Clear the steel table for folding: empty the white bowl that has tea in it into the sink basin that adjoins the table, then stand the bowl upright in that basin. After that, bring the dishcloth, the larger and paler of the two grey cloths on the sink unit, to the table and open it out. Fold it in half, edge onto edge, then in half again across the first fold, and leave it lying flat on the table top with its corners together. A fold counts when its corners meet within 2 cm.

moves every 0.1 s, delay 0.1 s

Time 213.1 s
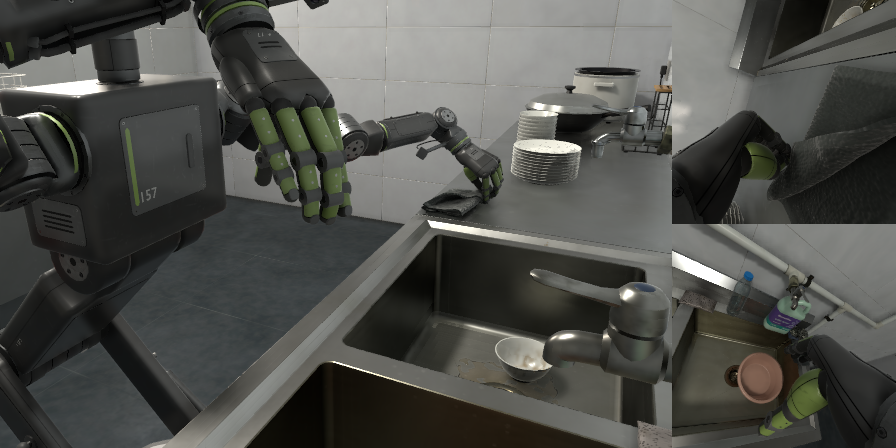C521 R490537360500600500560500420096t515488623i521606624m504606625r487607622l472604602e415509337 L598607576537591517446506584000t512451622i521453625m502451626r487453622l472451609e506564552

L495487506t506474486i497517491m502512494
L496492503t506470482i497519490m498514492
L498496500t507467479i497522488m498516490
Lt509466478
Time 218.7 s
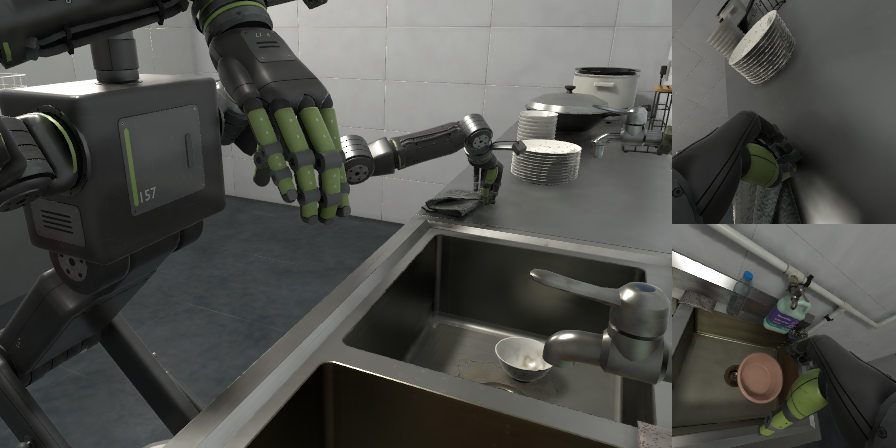C521 R490537360500600500560500420096t515488623i521606624m504606625r487607622l472604602e415509337 L600609575500600506442505419011t515466625i521441626m504440625r487440622l473437609e510574540

L500501502i500506500m500504501r500506500l500504500
L500501502t500496500i500506500m500504501r500506500l500504500
L500501501t500493500i500508499m500504501r500506500l500504500
Lt500491499i500508498m500505500r500506500l500504500
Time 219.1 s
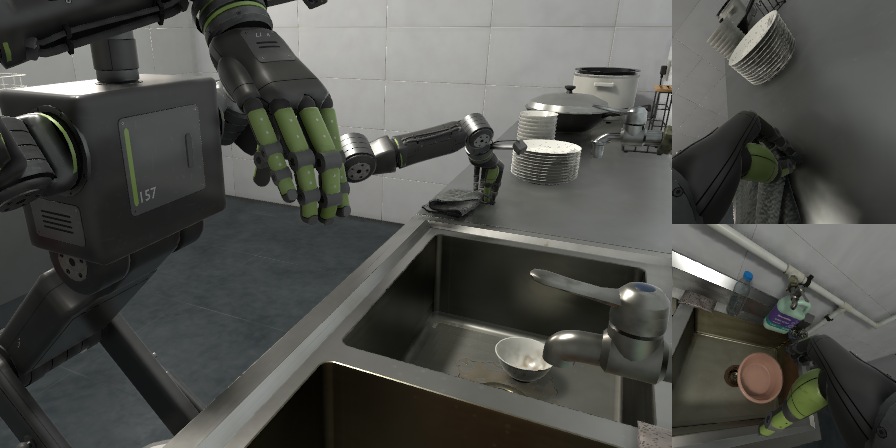C521 R490537360500600500560500420096t515488623i521606624m504606625r487607622l472604602e415509337 L601609576500600506442505419003t515464625i521445626m504445625r487446622l472442609e511573540

Lt500495499m500505500r500505499l500504500
Li500504499m500506500l500504500
L498501500t501484495i499509497m501502499l500506500
L497497501t503467486i498516493m501505496
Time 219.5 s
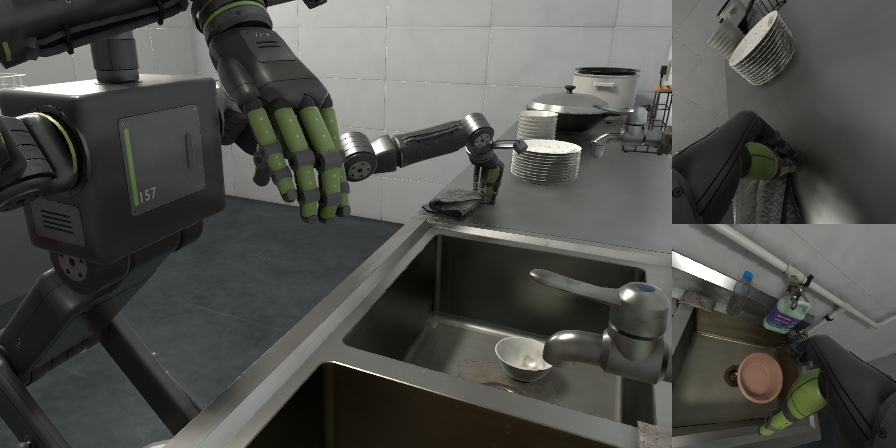C521 R490537360500600500560500420096t515488623i521606624m504606625r487607622l472604602e415509337 L601609576500600506442505419002t515465626i521447626m504450626r487452622l472447609e511573539

L496492503t506453475i497524488m501509493
L496486505t507451472i498527486m501511493
L495482506
L495482506
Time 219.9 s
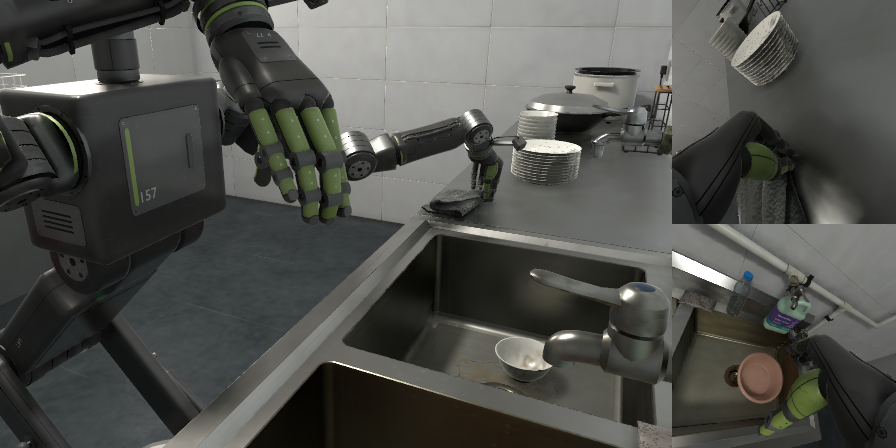C521 R490537360500600500560500420096t515488623i521606624m504606625r487607622l472604602e415509337 L600607578500600506442504419000t515461626i521447626m503449625r487452621l472451609e511572541

L496486504
L498492502
L498496500
hold
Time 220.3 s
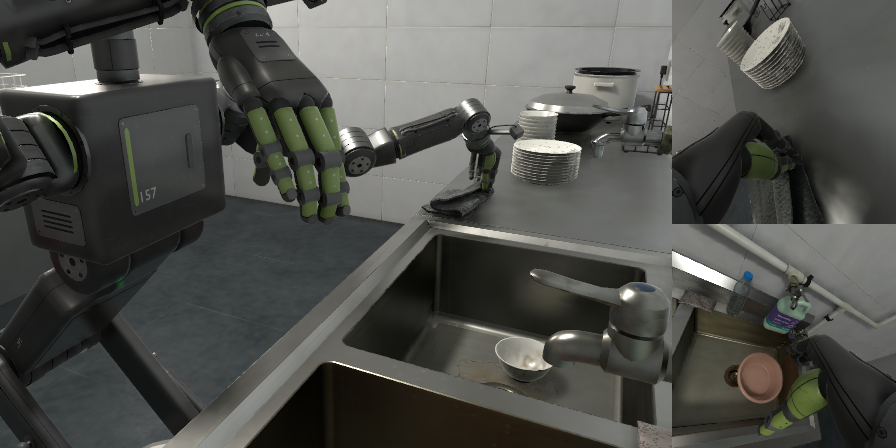C521 R490536360500600500560500420096t515488623i521606624m504606625r487607622l472604602e415509337 L599601580500600505442504419000t515461626i521447626m506448625r487452621l472451609e511570542

hold
hold
hold
L497497502500505498500
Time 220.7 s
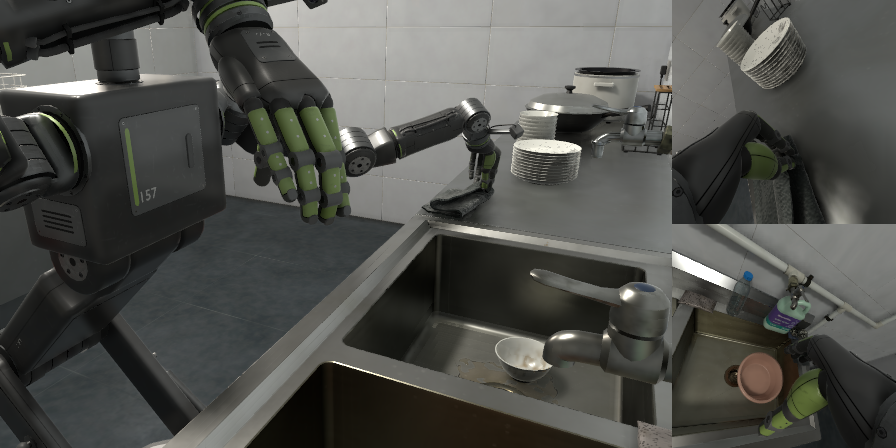C521 R490537360500600500560500420096t515488623i521606624m504606625r487607622l472604602e415509337 L599601580500600505442504419000t515461626i521447626m506448625r487452621l472451609e511571542

L495495505501512496500
L493493508501516494500
L492493508501518493500
L491493509502519493500i497528486
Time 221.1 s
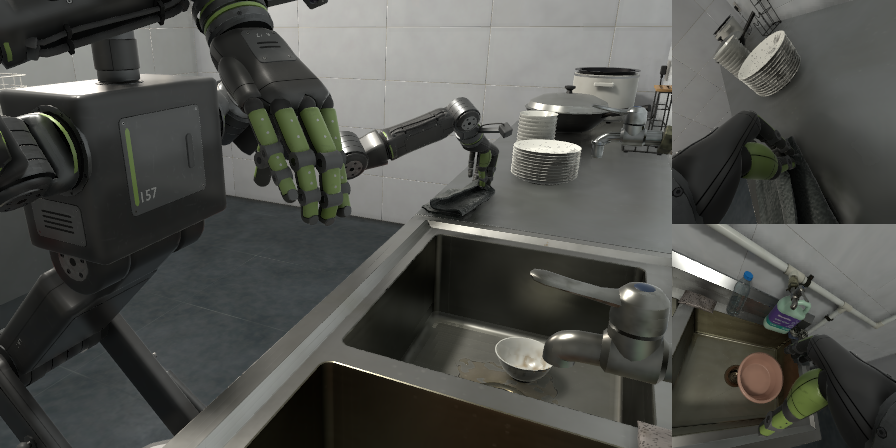C521 R490537360500600501560500420096t515488623i521606624m504606625r487607622l472604602e415509337 L598600582506600506431508428000t515461626i521446627m506448625r487452621l472451609e505574548

L491494508502520493500
L491496509501520493500
L491500509501520493500
L491502510501519493500
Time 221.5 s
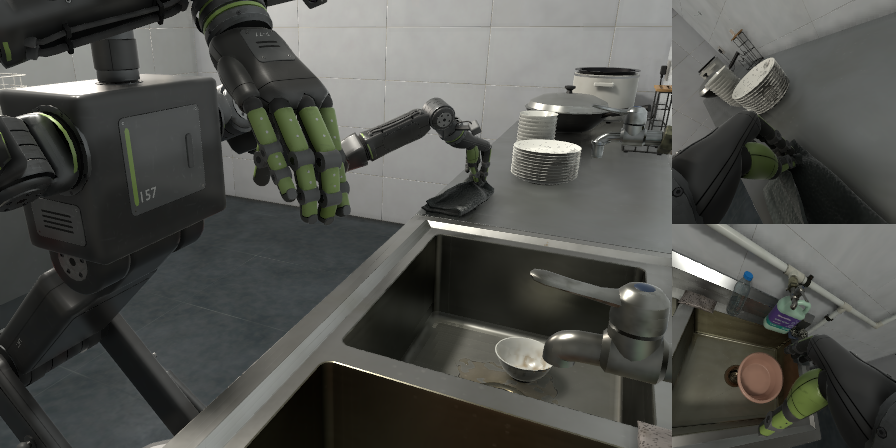C521 R490536360500600500560500420096t515488623i521606624m504606625r487607622l472604602e415509337 L595598585516598506416517449000t516460626i522446627m506448625r487453621l472451609e495578556

L490504510502519494500
L490504510502519494500
L490505510502519493500
L491508509501518493500
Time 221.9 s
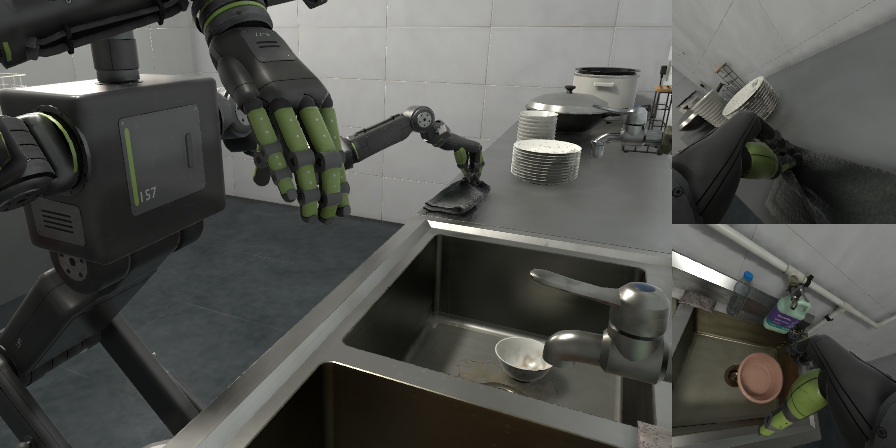C521 R490536360500600501560500420096t515488623i521606624m504606625r487607622l472604602e415509337 L592599589527596502407526475000t517460625i522445627m506448625r487453621l472451609e488581560

L491511509501517494500
L493511507502514495500
L494510505502511496500
L496506503501506498500t504455473
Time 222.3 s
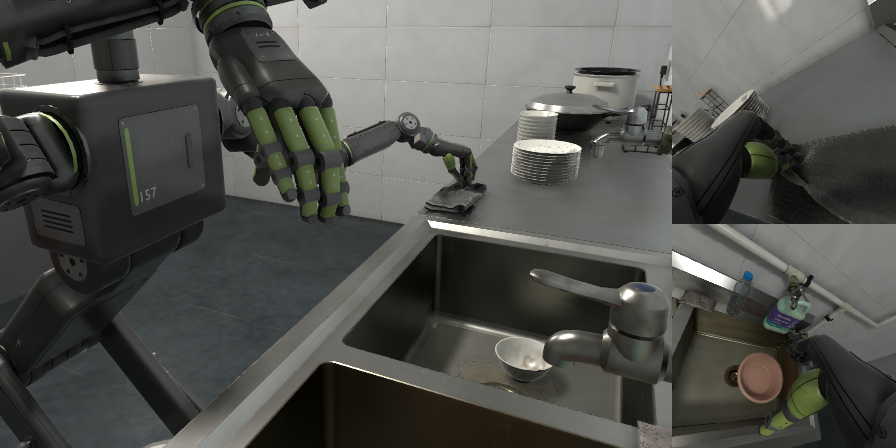C521 R490536360500600500560500420096t515488623i521606624m504606625r487607622l472604602e415509337 L589604593536593495407536502000t518460625i522445627m506448625r487453621l472451609e486581561

hold
L499498499
hold
hold
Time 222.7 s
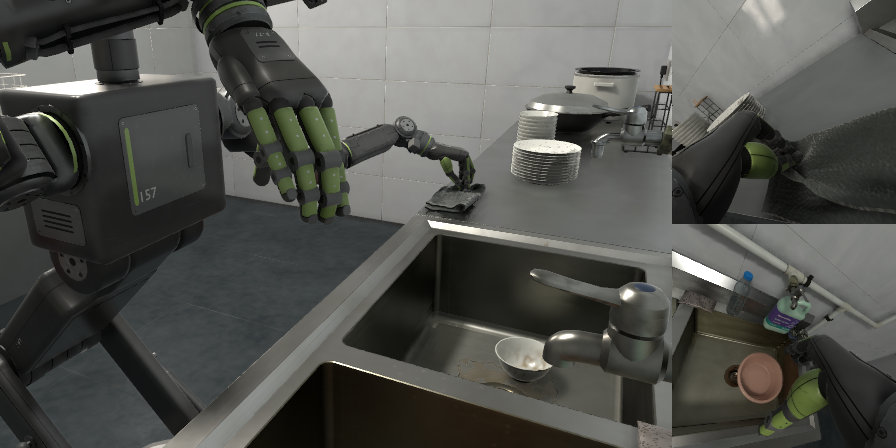C521 R490536360500600500560500420096t515488623i521606624m504606625r487607622l472604602e415509337 L588606594538592493408538507000t518459625i522445627m506448625r487453621l472451609e486581561

Lt502464481i497522490m498507496r500496501l499496501
Lt499489494i499504497m498495499r500492500l498488501
Lt498513499i499488500m498487500r499481501l500477501
Lt497518499i499484499m500486500r500480500l500483500
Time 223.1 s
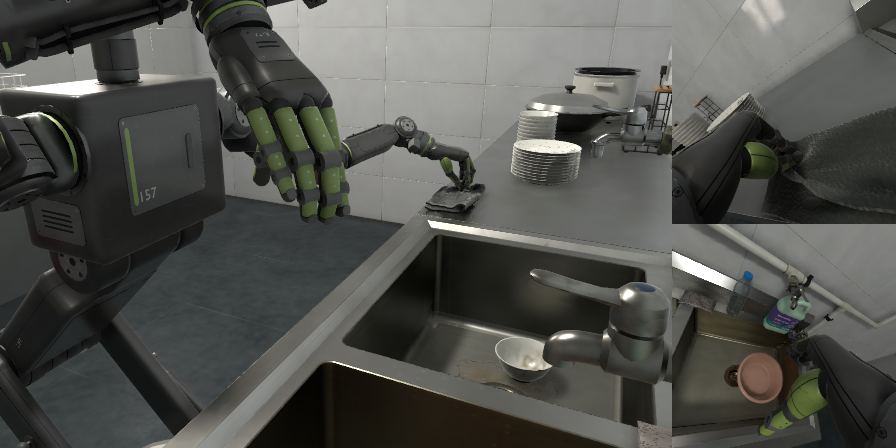C521 R490536360500600500560500420096t515488623i521606624m504606625r487607622l472604602e415509337 L588606594537592493408538507000t518459625i522444627m504447625r487449622l471448610e486581561

Lt498521500i499484498m500483501r501486500
Lt499512500i499492498m500491500r501493499l501495499
Lt500504500i500499499m500496500
hold
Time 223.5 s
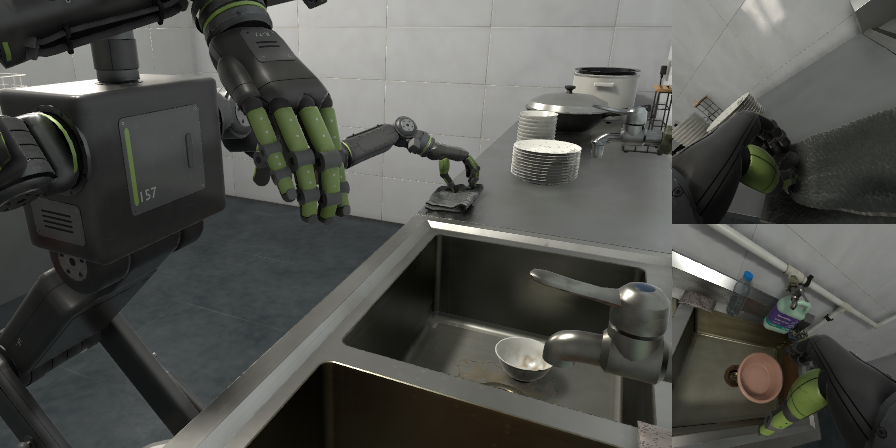C521 R490536360500600500560500420096t515488623i521606624m504606625r487607622l472604602e415509337 L588606594537592493408538507034t515477624i521428625m504429625r488431622l471430610e486581561

hold
Lt500496500i500499500r500503500l500503500
Lt501492499i500501500m500501500
Lt501488498i500503500m500502500
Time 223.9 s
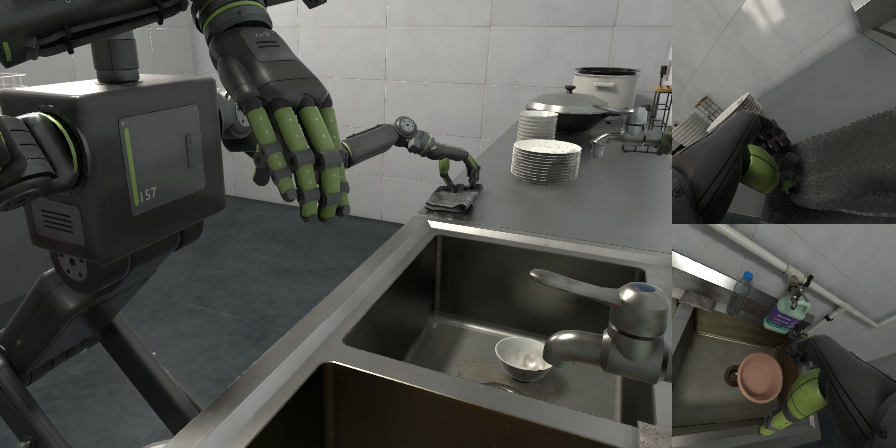C521 R490536360500600500560500420096t515488623i521606624m504606625r487607622l472604602e415509337 L588606594537592493408538507033t515477624i521429625m504429625r488430621l472428609e486581561

Lr500502500l501502500
Lt500497500r500502500l501502500
Lm500501500r500503500l500503500
Lt499503501m500501500
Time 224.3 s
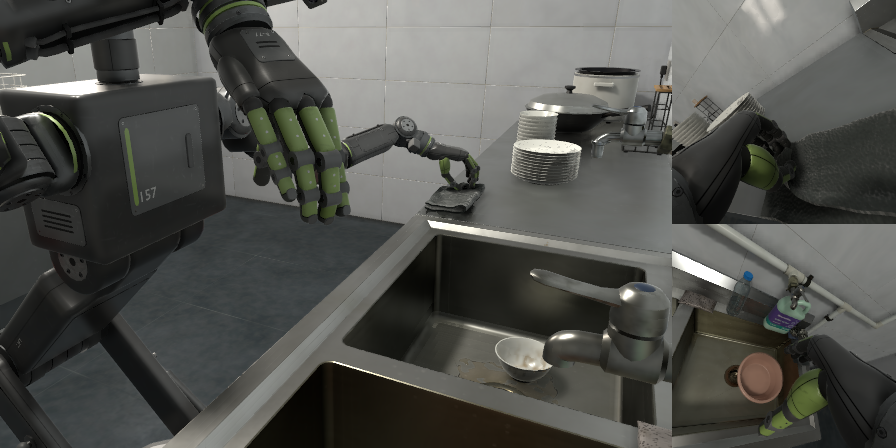C521 R490536360500600500560500420096t515488623i521606624m504606625r487607622l472604602e415509337 L588606594537593493408538507020t516466623i521432625m504431625r488433621l473431609e486581561

Lr500502500l500502500
Lt500502500m500501500
Li500499500
Lt500502500
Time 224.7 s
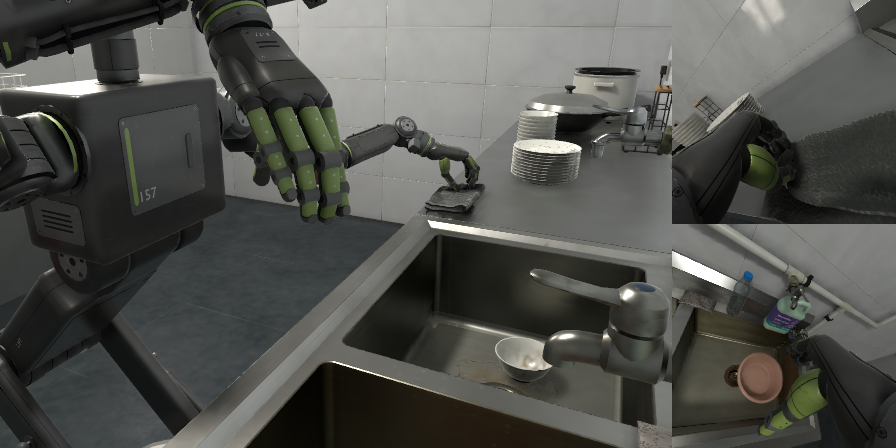C521 R490536360500600500560500420096t515488623i521606624m504606625r487607622l472604602e415509337 L588606594537592493408538507022t515469623i521432625m504432625r488436621l472434609e486581561

hold
L498493500500498502500t500502500l500499500
L498486499500495505500t500503501m500499501r500497501l500497500
L499480498500492507500t500505501m500498501r500495501l500494500
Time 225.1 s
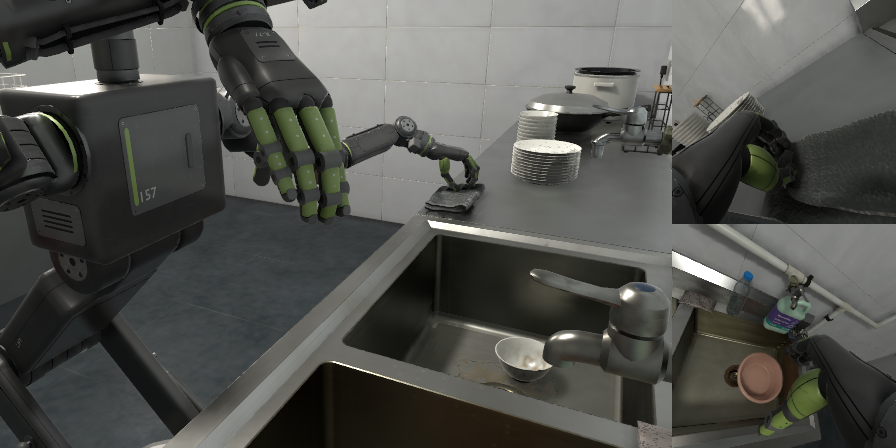C521 R490536360500600500560500420096t515488623i521606624m504606625r487607622l472604602e415509337 L588605594536593494407537506024t515471623i521431625m504433625r488436621l473434609e486581561

L500477496499490509500m500498500r500495500
L503476492499488509500
L506476489499488510500r500498500
L508478487499488510500
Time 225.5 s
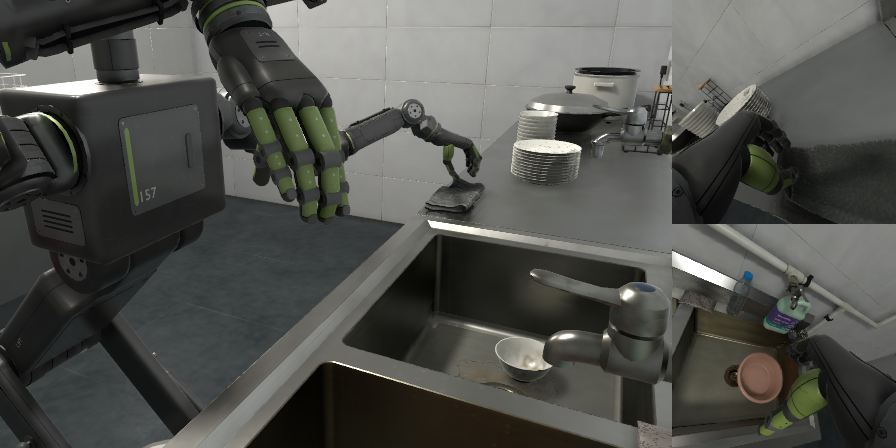C521 R490536360500600500560500420096t515488623i521606624m504606625r487607622l472604602e415509337 L588597593525597497404525492029t515475624i521431625m504431625r488431621l473429609e487576564

L509477486500488510500
L509479485499488510500
L509478487499488509500
L508481489500489508500
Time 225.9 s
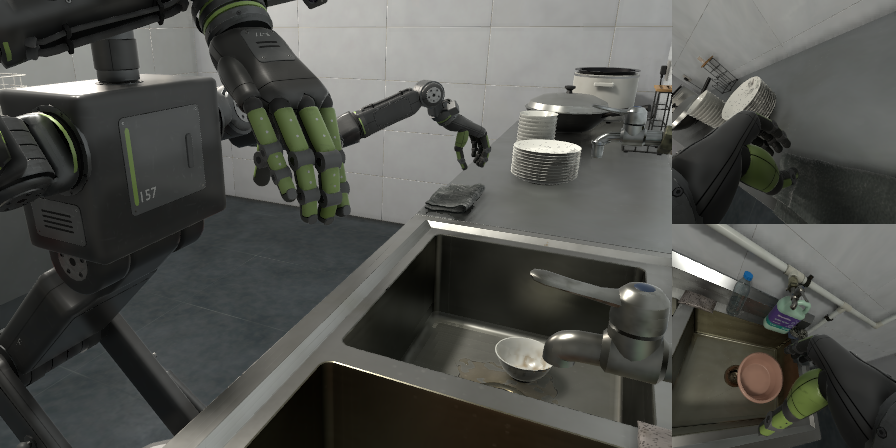C521 R490536360500600500560500420096t515488623i521606624m504606625r487607622l472604602e415509337 L592588587510599500404510474030t515476624i521431625m504430625r488430622l473428609e494565564

L506484491500491507500
L503490494500495504500
L501495497
hold
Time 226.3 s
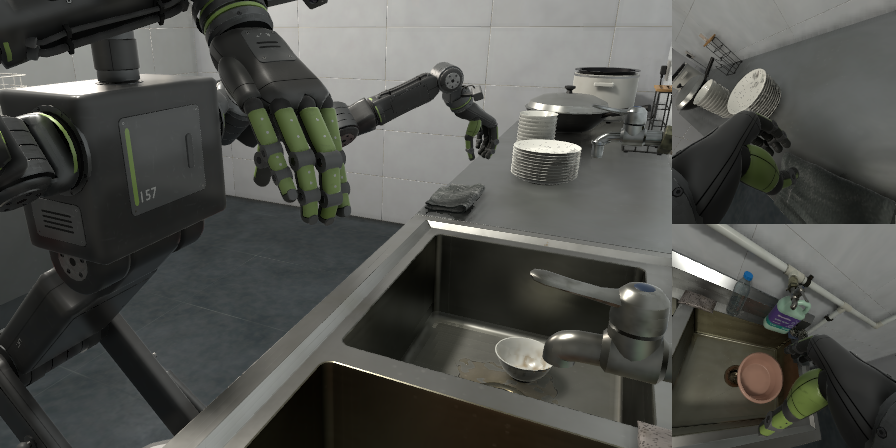C521 R490537360500600500560500420096t515488623i521606624m504606625r487607622l472604602e415509337 L594582584500600500408500462030t515476624i521431625m504430625r488430622l473428609e501559559

hold
L498498496500505500500
L499497493500511501500
L499497491500516502500
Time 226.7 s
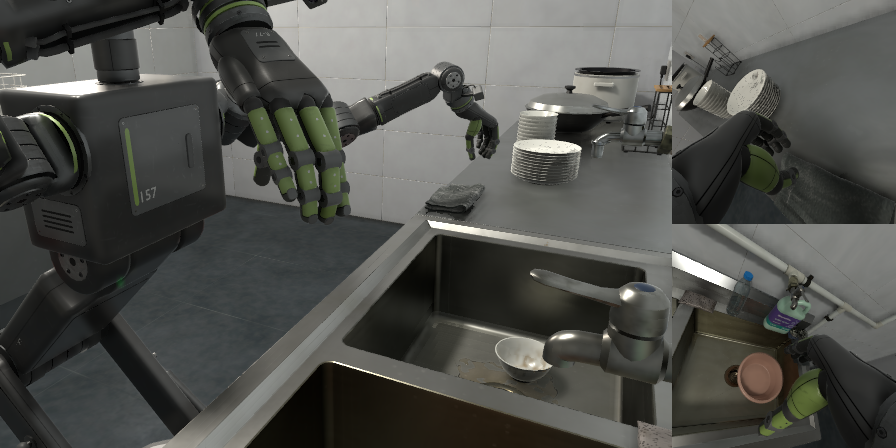C521 R490536360500600500560500420096t515488623i521606624m504606625r487607622l472604602e415509337 L594582583500600500407500464030t515476624i521431625m504430625r488430622l473428609e502559559

L499497489500519502500
L499497489500521502500
L499496489500521502500
L499496489499521502500
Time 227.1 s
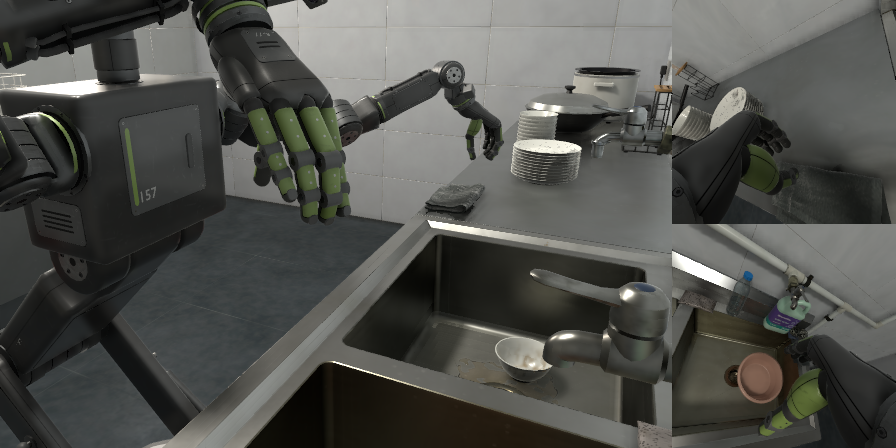C521 R490537360500600500560500420096t515488623i521606624m504606625r487607622l472604602e415509337 L594582579497600501401497490030t515476624i521431625m504430625r488430622l473428609e504557558

L498497489499520502500
L498497490500517501500
L499497492501512501500
L499497496500507501500
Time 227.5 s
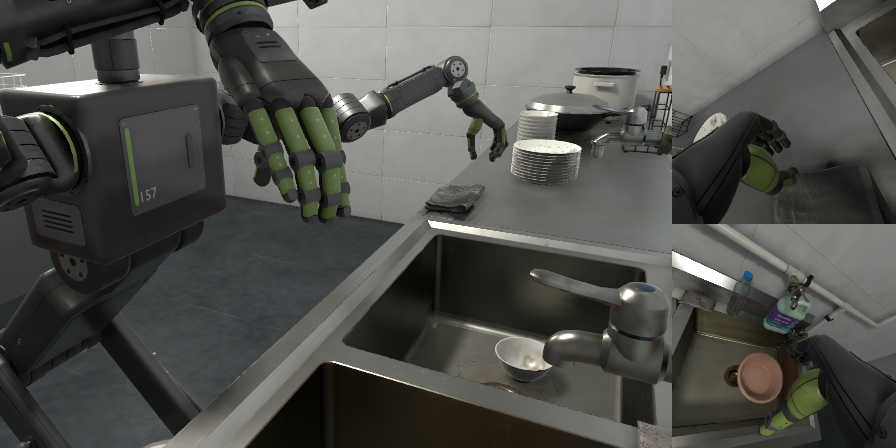C521 R490537360500600500560500420096t515488623i521606624m504606625r487607622l472604602e415509337 L594581575494600501402494519030t515476624i521431625m504430625r488430622l473428609e508553554

L498498499500502500500
L498498500
hold
hold
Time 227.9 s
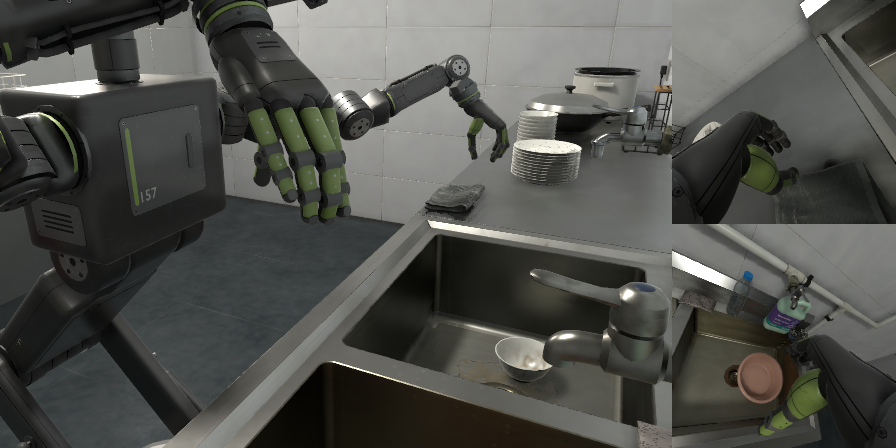C521 R490537360500600500560500420096t515488623i521606624m504606625r487607622l472604602e415509337 L594581574494600502403493525030t515476624i521431625m504430625r488430622l473428609e509552553

L494503499500494500500t500502500i500497500m500498500r500498500l500498500
L490506498500489500500
L486508498500485499500
L484509496500483499500e475521519
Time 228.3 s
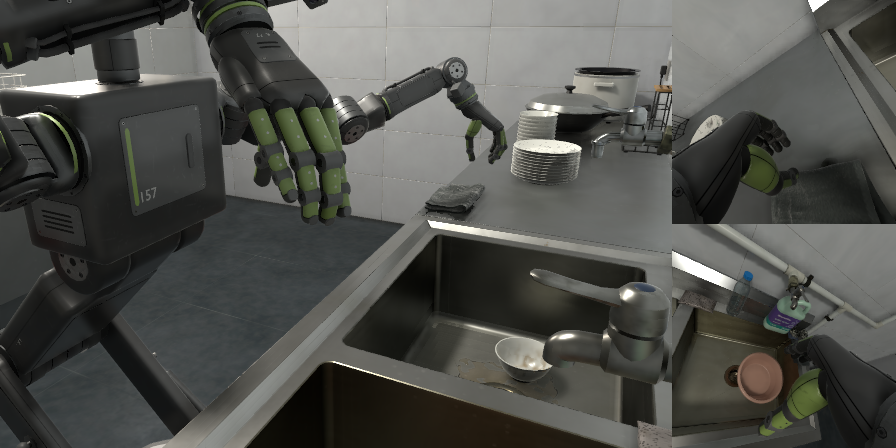C521 R490537360500600501560500420096t515488623i521606624m504606625r487607622l472604602e415509337 L592582573493600501402493517033t515477624i521429625m504429625r488429622l472427609e505556556

L483510496500482499500e476523513
L482512496500479499500
L480513496500477500500
L480513496500477500500
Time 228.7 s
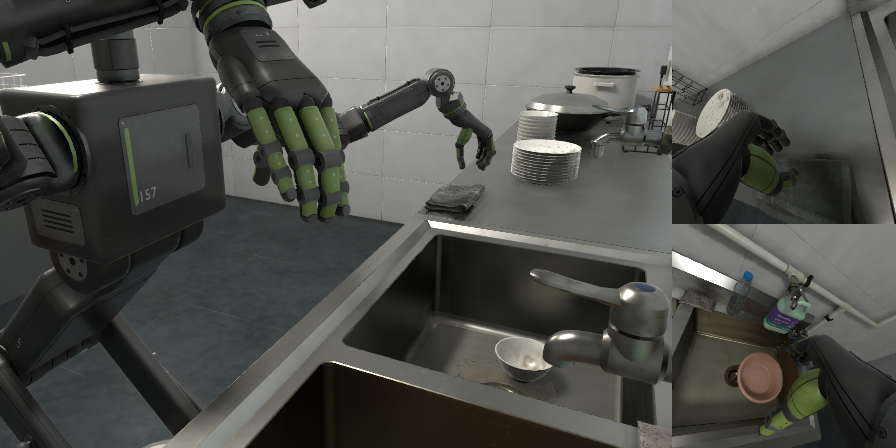C521 R490536360500600500560500420096t515488623i521606624m504606625r487607622l472604602e415509337 L586586572496600500401496489034t515477624i521428625m504428625r488428622l472426609e495566563

L480513497500477500500
L480512496500477499500
L480512496500477499500
L481512496500477500500e490513499
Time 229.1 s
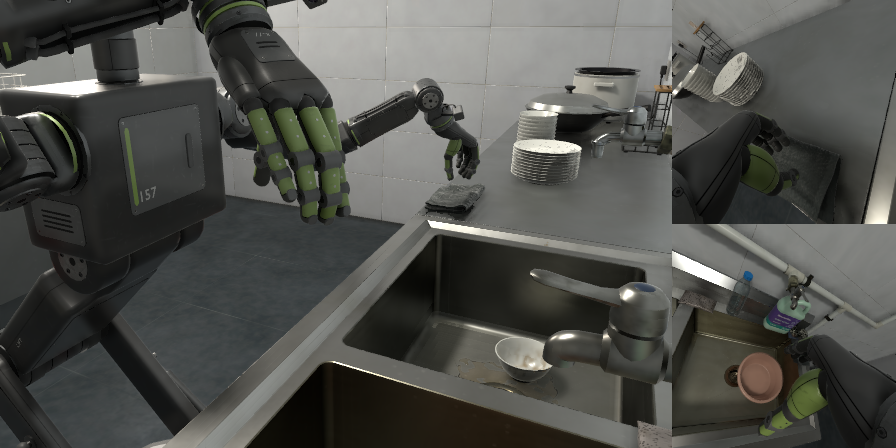C521 R490537360500600501560500420096t515488623i521606624m504606625r487607622l472604602e415509337 L578592571497600499410497456034t515477624i521428625m504428625r488428622l472426609e488575564

L481512495501477500500e492510499
L481512495501477499500e493512497
L482512496500479499500
L485513496500482500500
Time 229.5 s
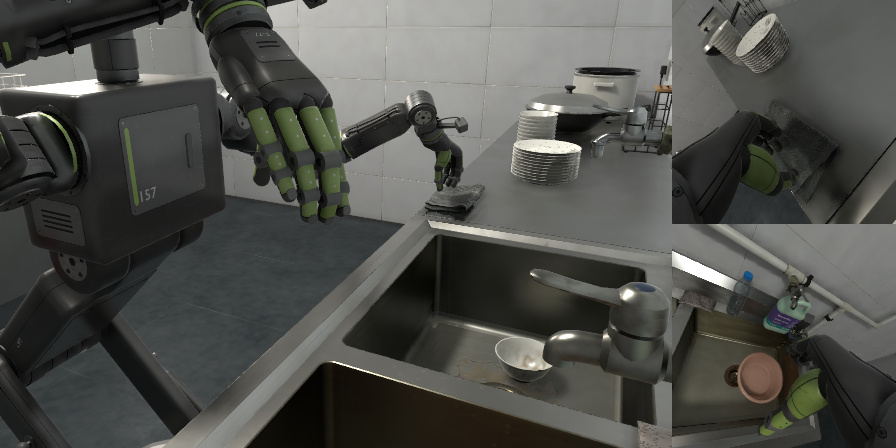C521 R490537360500600500560500420096t515488623i521606624m504606625r487607622l472604602e415509337 L570598569499600499430499428034t515477624i521428625m504428625r488428622l472426609e484581563

L488514497500486500500
L493515498500492500500
L496515499500496500500
L498514499
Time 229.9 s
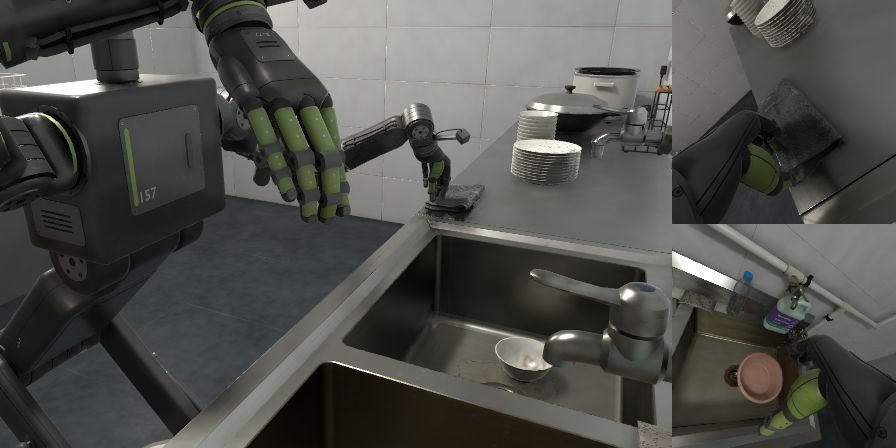C521 R490536360500600500560500420096t515488623i521606624m504606625r487607622l472604602e415509337 L565605568500600499447499415034t515477624i521428625m504428625r488428622l472426609e482586560

L499510499
hold
L499502499i500500501
Lm500500501
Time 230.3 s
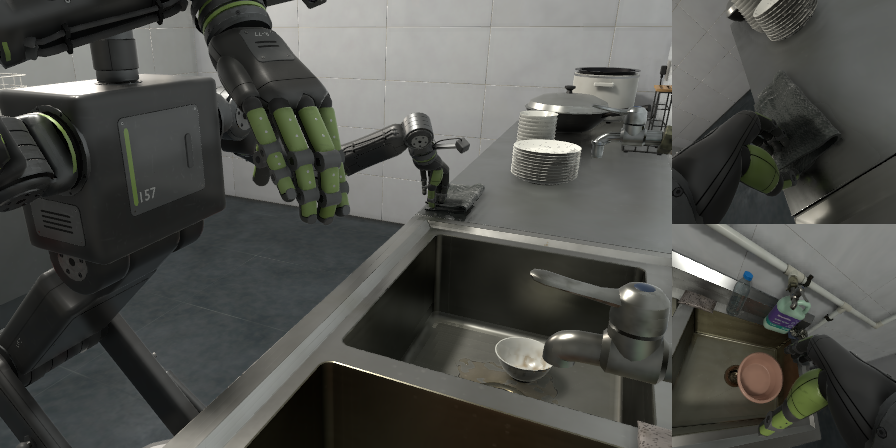C521 R490536360500600500560500420096t515488623i521606624m504606625r487607622l472604602e415509337 L565609568501600499448500414034t515477624i521429625m504429625r488428622l472426609e481587560

hold
L499502500t500495500i500505500m500504501r500506500l500505500
L500502501i500506500
L501502502t500495500i500506500m500505500l500505500
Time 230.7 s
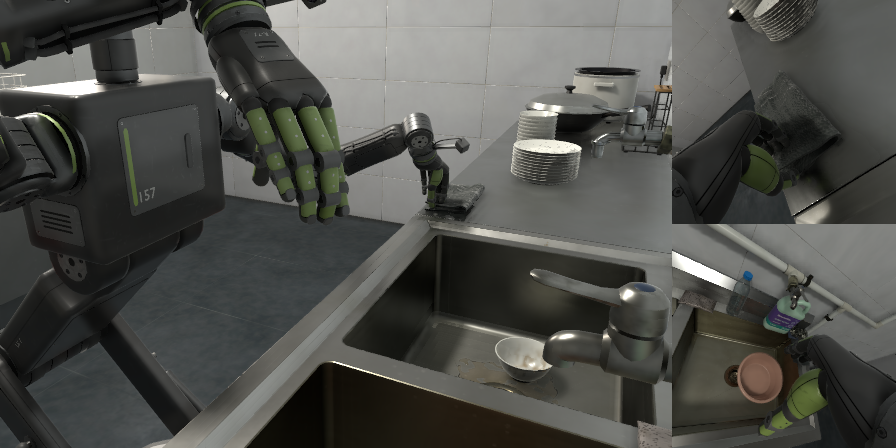C521 R490536360500600500560500420096t515488623i521606624m504606625r487607622l472604602e415509337 L565608568501600500448500414032t515477624i521430626m504429625r488429622l472427609e481587560

L501502502t500495500i500506500m500505500r500506500l500505500
L501502501t500496500i500506500m500505500r500506500l500505500
L501502501t500496500i500506500r500506500l500505500
L501502502t500496500i500506500m500504501r500506500l500505500
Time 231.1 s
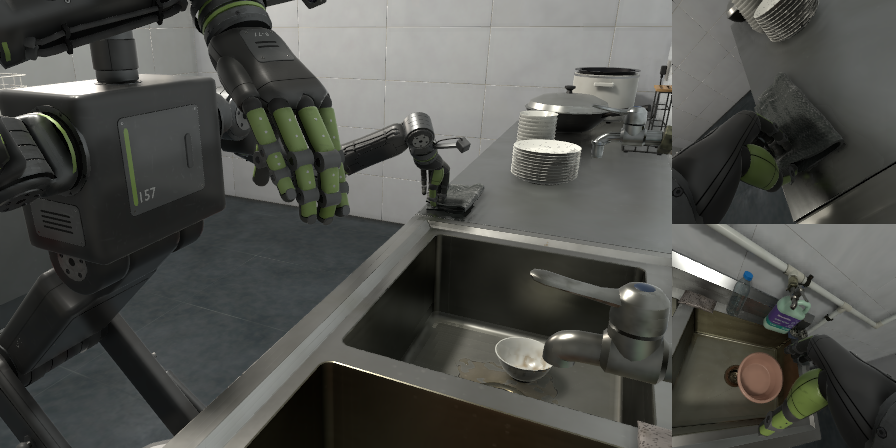C521 R490536360500600500560500420096t515488623i521606624m504606625r487607622l472604602e415509337 L566609569501600500448500414019t515471624i521437626m504436625r488437622l472434609e481587560

L501502502t500495500i500506500m500504501r500506500l500505500
L500502502t500495500i500506500m500504501r500506500l500506500
L500502501t500495500i500506500m500504501r500506500l500506500
L501503502t500494499i500507499m500505500r500506500l500506500
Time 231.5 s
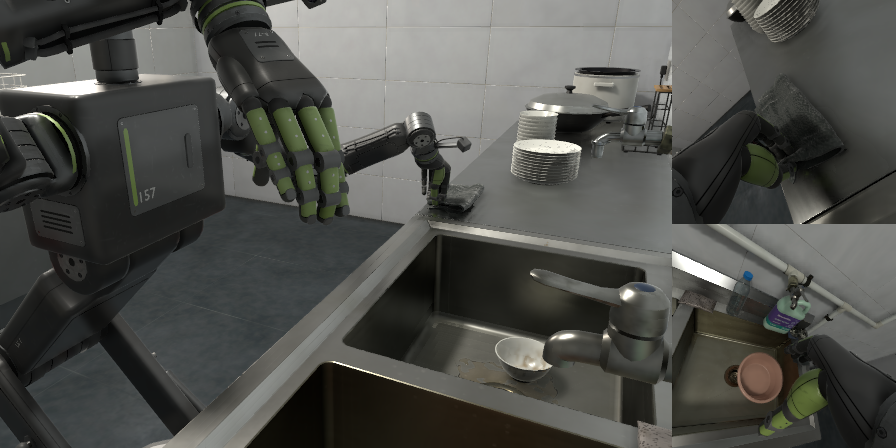C521 R490536360500600500560500420096t515488623i521606624m504606625r487607622l472604602e415509337 L567608570501600500448500414010t515467625i521443626m504442625r488443622l472440609e482587560

L501503502t500493500i500507499m500505500r500506499l500506500
L501503501t500497499i500507498m500505500r500505499l501506500
Lm500505500l501505500
L499503500i499503499m500506499r500502500
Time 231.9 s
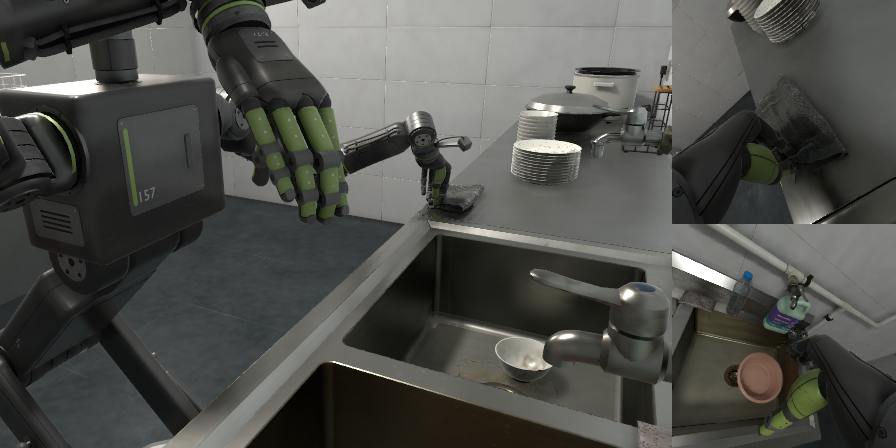C521 R490536360501600501560500420096t515488623i521606624m504606625r487607622l472604602e415509337 L567608571501600499448500414004t515466626i522448626m504447626r487451621l472448610e482586560

Lt500489497i499504499m500502499
L499500498t502472490i498512495m500505497
L500493496t505459480i498520490m501508494
L502486495t506454474i498524487m501511493
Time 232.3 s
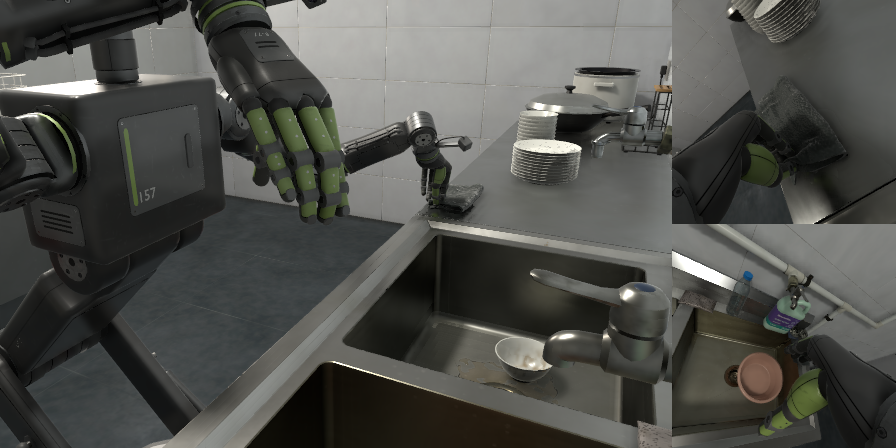C521 R490536360500600500560500420096t515488623i521606624m504606625r487607622l472604602e415509337 L567608571500600499448500414002t515466625i521449626m504449625r487453622l473451609e482586560

L503479494t506456475i498525487
L502477493
L502480493
L501485495
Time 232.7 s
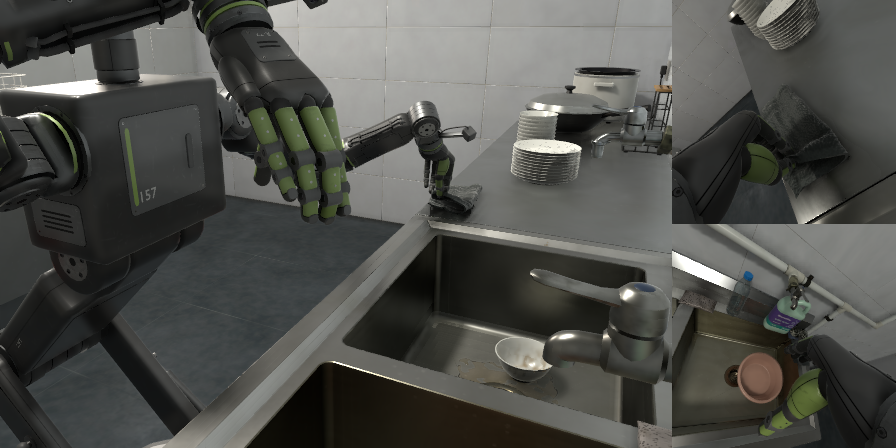C521 R490536360500600500560500420096t515488623i521606624m504606625r487607622l472604602e415509337 L569601569500600499448499414000t515463625i521448626m503450624r487453621l473451609e486583560

L500492498
Le500496503
hold
hold
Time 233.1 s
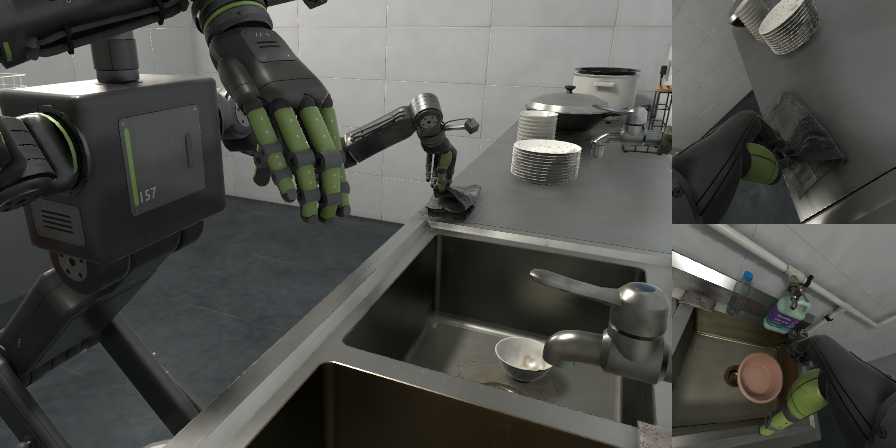C521 R490537360500600500560500420096t515488623i521606624m504606625r487607622l472604602e415509337 L569598568500600499448499415000t515462625i521448626m503450624r487453621l473451609e487581560

L497499494501497500500
L495500489503494499500
L494504488503494498500
L494509491502495498500
